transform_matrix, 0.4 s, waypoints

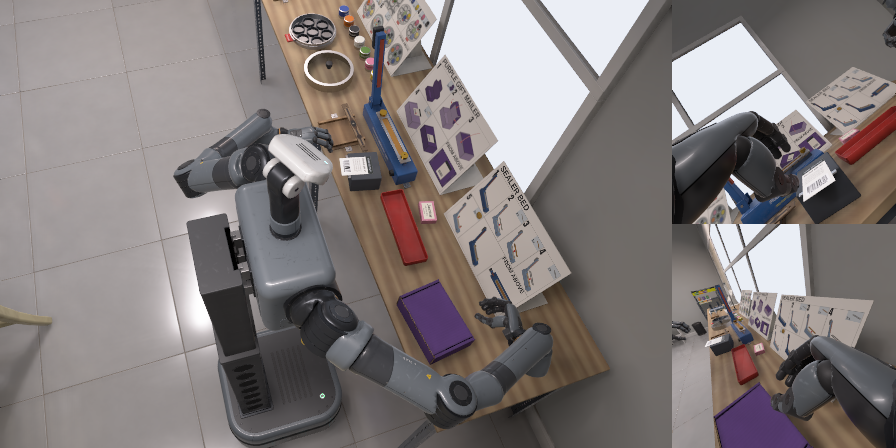R 570 -177 1024, -48 56 -67, 76 66 0, 20, tips 16 29 124, 25 64 125, 6 65 125, -14 65 121. L 303 518 972, 68 -16 -72, -70 15 -69, 34, tips 17 -22 123, 26 -72 124, 6 -72 125, -15 -72 121. Base. Camera -75 -574 2458, 20 47 -86, 96 -29 6
right matrix: -0.442 0.756 -0.483 0.570 0.506 0.655 0.561 -0.177 0.740 0.004 -0.672 1.024; gripper: 0.020; thumb: 0.016 0.029 0.124; index: 0.025 0.064 0.125; middle: 0.006 0.065 0.125; ring: -0.014 0.065 0.121
left matrix: -0.219 -0.704 0.675 0.303 -0.976 0.152 -0.158 0.518 0.009 -0.693 -0.720 0.972; gripper: 0.034; thumb: 0.017 -0.022 0.123; index: 0.026 -0.072 0.124; middle: 0.006 -0.072 0.125; ring: -0.015 -0.072 0.121
base: 0.000 0.000 0.000

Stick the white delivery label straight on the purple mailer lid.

right matrix: -0.442 0.756 -0.483 0.571 0.507 0.655 0.561 -0.176 0.740 0.003 -0.673 1.024; index: 0.025 0.065 0.125; ring: -0.015 0.065 0.121
left matrix: -0.189 -0.569 0.800 0.343 -0.982 0.105 -0.157 0.507 0.006 -0.816 -0.579 0.894; ring: -0.015 -0.073 0.121
